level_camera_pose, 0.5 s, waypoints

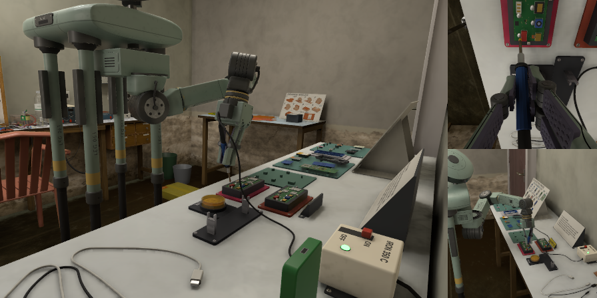R 10 180 742, -16 97 -21, 81 0 -59, 13. Base. Camera 289, 1 21 98, 100 -3 0
R502545435484597479581500441013 B500500500

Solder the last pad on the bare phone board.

R506548432484597480581501441000
